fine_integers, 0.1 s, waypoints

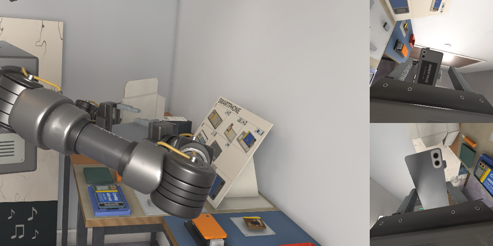R 433 -91 1013, -18 98 -2, 2 -2 -100, 73. L 458 -12 1014, 46 -89 0, 0 0 100, 90. Camera -146 -1227 1366, 52 82 -23, 85 -52 9
43257,-9112,101277,-15881,-1601,1249,7301,45779,-1233,101429,15406,3693,3776,9014

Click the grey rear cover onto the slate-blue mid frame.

42521,-9498,99633,-17245,-3409,1197,6811,44049,2173,101389,15421,3720,3700,9013
